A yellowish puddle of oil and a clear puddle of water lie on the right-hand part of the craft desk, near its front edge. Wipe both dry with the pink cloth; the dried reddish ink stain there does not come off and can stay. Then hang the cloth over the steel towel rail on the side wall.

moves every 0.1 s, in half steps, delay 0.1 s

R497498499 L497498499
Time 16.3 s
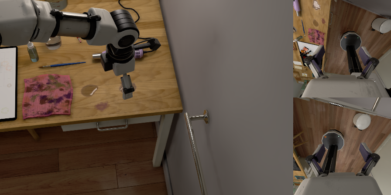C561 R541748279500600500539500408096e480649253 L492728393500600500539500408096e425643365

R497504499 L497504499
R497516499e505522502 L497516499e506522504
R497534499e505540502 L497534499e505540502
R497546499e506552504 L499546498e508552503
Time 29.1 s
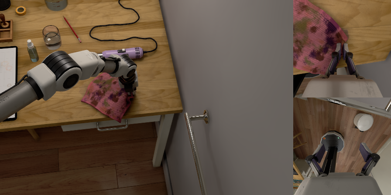C561 R540768279500600500539500408096e480669253 L504847456516598515598483505004e449744409

L539492525517506480500
L535490525516510483500
L537490515518516487500
L539490498519522488500
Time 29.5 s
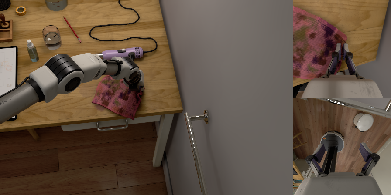C561 R540768279500600500539500408096e479669253 L512846461527594523596473497004e449745408

L540494482519528493500
L539498470517532498500
L532502462513534503500
L525502456510534506500
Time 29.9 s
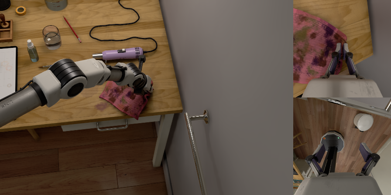C561 R540767279500600500539500408096e479669253 L521846456536589528592472472004e453747404

L518502455509534509500
L512502461507530510500
L507504470504522509500
L504504480501514506500
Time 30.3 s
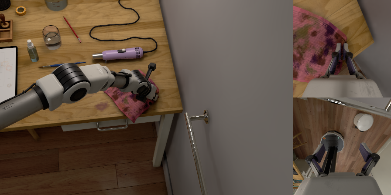C561 R540767279500600500539500408096e479669253 L524846449535590525585480452004e455747400

hold
hold
L498502496500500500500
hold
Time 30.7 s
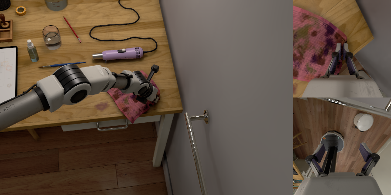C561 R540768279500600500539500408096e480669253 L525846448535591524584481449004e455747400

hold
L496502497
L497492495
L495478485498494496500
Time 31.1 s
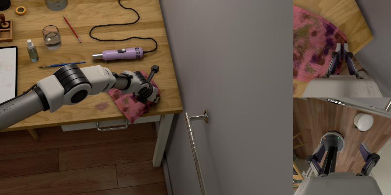C561 R540768279500600500539500408096e480669253 L525846448535591524584481449004e456746400

L493460472496490491500
L490436458494486487500
L490418449491484487500
L491406444490482485500
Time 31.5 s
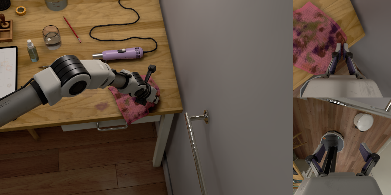C561 R540767279500600500539500408096e479668253 L524835440540588524586472458004e455729399

L491404442489484483500
L495402440488484481500
L495404440489486478500
L496400437489486478500
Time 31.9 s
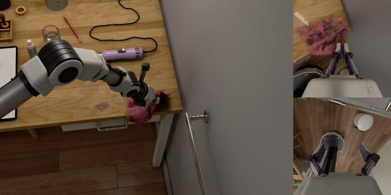C561 R540768279500600500539500408096e479669253 L523815429550584523585457470004e451708394

L498400436489488478500
L500400437491490478500
L503402438491492478500
L507402441490492476500
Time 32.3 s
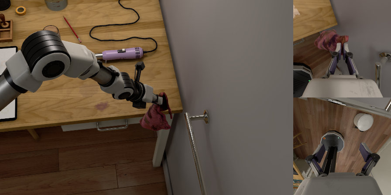C561 R540768279500600500539500408096e480669253 L524795416561576522580443479004e446691385

L509402442490494476500
L510404444490496476500
L513402445489498474500
L513402445491500473500
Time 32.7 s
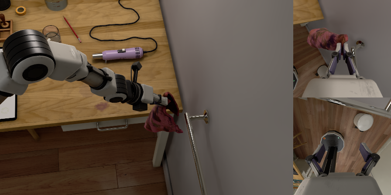C561 R540768279500600500539500408096e480669253 L527775405572566520569429486004e440678374

L514400442491500473500
L514402442490500476500
L515400444490502476500
L515402444491502478500
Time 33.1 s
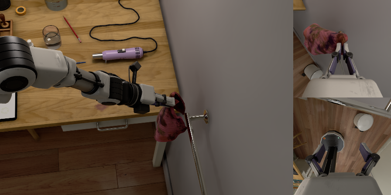C561 R540768279500600500539500408096e480669253 L530755393582554517556418490004e434669361

L519402444491504478500
L529406446491504478500
L544412449491506478500
L563424456490506480500
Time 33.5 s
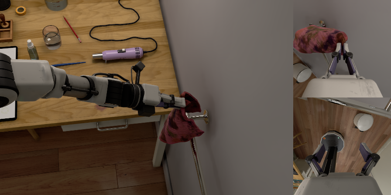C561 R540768279500600500539500408096e480669253 L535738383589543513544411494004e430665350

L577438462489504483500
L584458472488502486500
L579470479487502487500
L563482487488500490500
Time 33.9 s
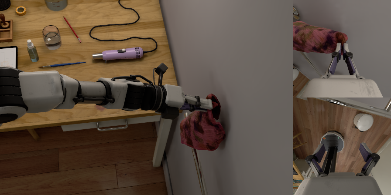C561 R541768279500600500539500408096e480669253 L553726375594534507534406501004e437670345

L539490494492500493500
L517494498
L503496501
L496498502499498498500
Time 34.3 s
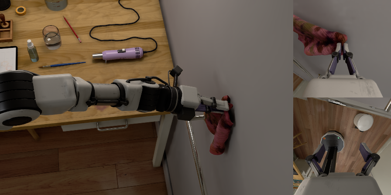C561 R541768279500600500539500408096e479669253 L559725374595531506531405504004e441672346

hold
hold
hold
L498498501
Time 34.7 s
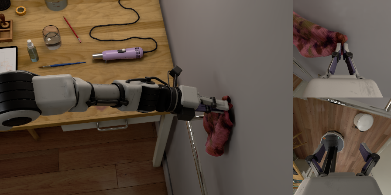C561 R541768279500600500539500408096e480669253 L559725374595531507531405505004e441672345

hold
hold
hold
hold
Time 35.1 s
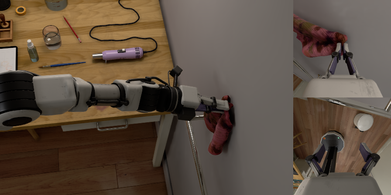C561 R541768279500600500539500408096e480669253 L559725374595531507531405505004e441673346

hold
hold
hold
hold
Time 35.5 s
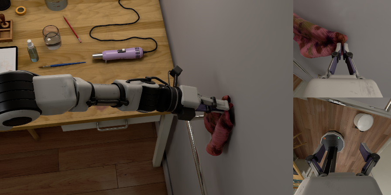C561 R541768279500600500539500408096e480669253 L559725374595531507531405505004e441673346

hold
hold
hold
hold
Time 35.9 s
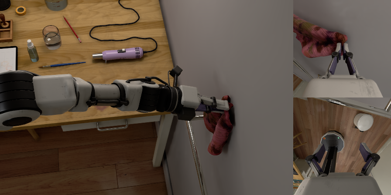C561 R541768279500600500539500408096e480669253 L559725374595531507531405505004e441673346

hold
hold
hold
hold
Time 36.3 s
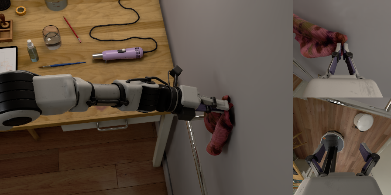C561 R541768279500600500539500408096e480669253 L559725374595531507531405505004e441673346

L497520499499502498500
L498546501
L499574503497504499500
L500594504497506499500
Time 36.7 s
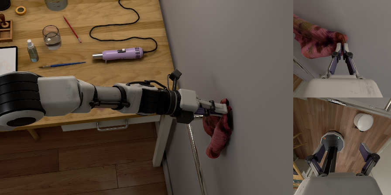C561 R540768279500600500539500408096e480669253 L559734374595531505531405505004e444676347

L500604504496506497500
L497610504499506498500
L492606502499506498500
L487600500497506499500
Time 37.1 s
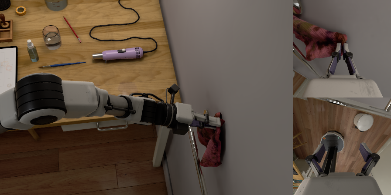C561 R541768279500600500539500408096e480669253 L560756375595530500530405504004e453686353

L474590497
L462576494498502501500
L446546491
L435520490499500503500
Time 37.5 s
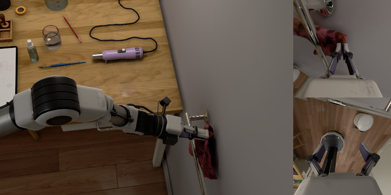C561 R541768279500600500539500408096e479669253 L553772374595530498530405505004e457692356

L430510490
L433512491500500504500
L445528492498500505500
L459546493497500508500
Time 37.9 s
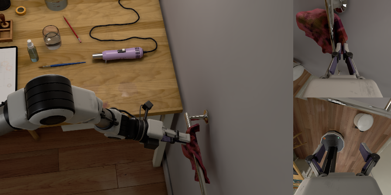C561 R540767279500600500539500408096e480669253 L539776372594533498533406505004e455689355

L479560497497502508500
L496564500497502508500
L503562501499502507500
L500556500498502505500
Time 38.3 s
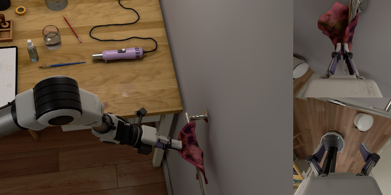C561 R541768279500600500539500408096e480669253 L538789372592538497539408506004e459696358

L495552498
L493550499499502503500
L491546500
L491538500499500503500
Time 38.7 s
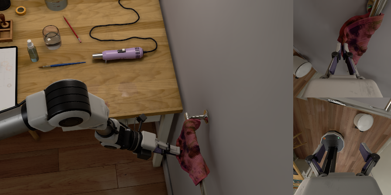C561 R540768279500600500539500408096e479669253 L537800372591540495540409506004e463704361

L496522500499500503500
L497506499
hold
hold
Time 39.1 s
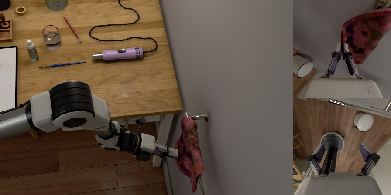C561 R541768279500600500539500408096e479669253 L537803372591541495542409506004e464706362

hold
hold
L498498501
L496498502
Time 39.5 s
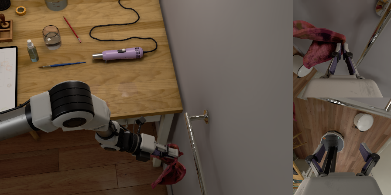C561 R541768279500600500539500408096e480669253 L537803372591541495542409506004e464706362

L496498502
hold
hold
hold
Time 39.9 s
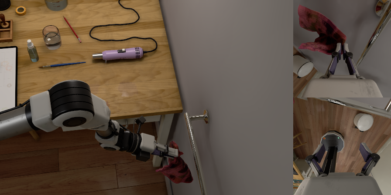C561 R540768279500600500539500408096e480669253 L536803372591541495542409506004e464706362

hold
hold
hold
hold
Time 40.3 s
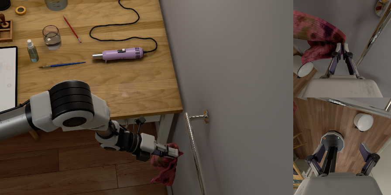C561 R541768279500600500539500408096e480669253 L536803372591541495542409506004e464706362

hold
hold
hold
hold
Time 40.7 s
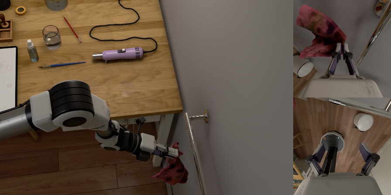C561 R541768279500600500539500408096e480669253 L536803372591541495542409506004e464706362

hold
hold
hold
hold
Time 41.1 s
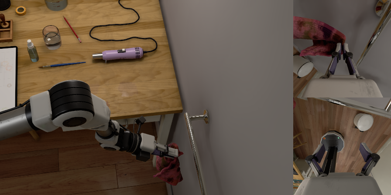C561 R541768279500600500539500408096e480669253 L536803372591541495542409506004e464706362

hold
hold
hold
hold
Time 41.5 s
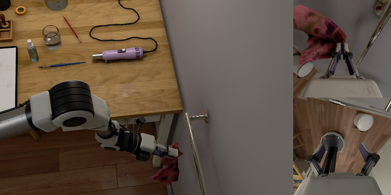C561 R541768279500600500539500408096e480669253 L536803372591541495542409506004e464706362

hold
hold
hold
hold
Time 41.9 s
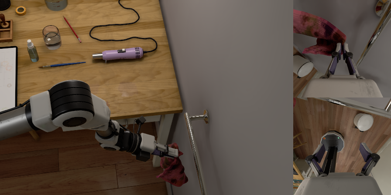C561 R541768279500600500539500408096e480669253 L536803372591541495542409506004e464706362

hold
hold
hold
hold
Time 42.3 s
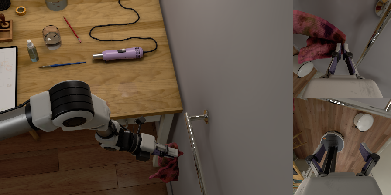C561 R541768279500600500539500408096e480669253 L536803372591541495542409506004e464706362

hold
hold
hold
hold
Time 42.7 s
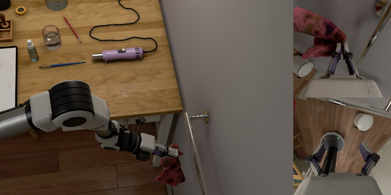C561 R541768279500600500539500408096e480669253 L536803372591541495542409506004e464706362

hold
hold
hold
hold
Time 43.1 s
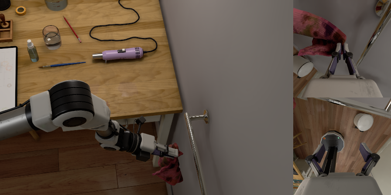C561 R541768279500600500539500408096e480669253 L536803372591541495542409506004e464706362

hold
hold
hold
hold
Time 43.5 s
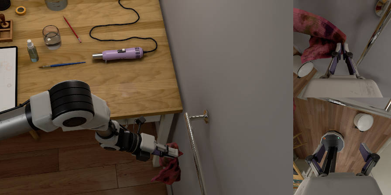C561 R541768279500600500539500408096e480669253 L536803372591541495542409506004e464706362

hold
hold
hold
hold
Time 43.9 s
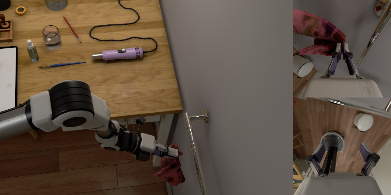C561 R541768279500600500539500408096e480669253 L536803372591541495542409506004e464706362

hold
hold
hold
hold
